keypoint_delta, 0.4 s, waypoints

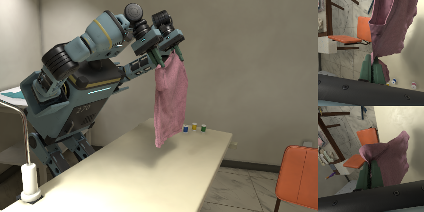R 11 115 969, 54 82 -22, -75 58 32, 4. L 101 108 1179, 46 80 -38, -76 58 31, 3. Base. Camera 1303, 1 27 96, 100 -5 0

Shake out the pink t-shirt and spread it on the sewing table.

R499458501498502501505497498 L499459500505497499498502501 B500500500
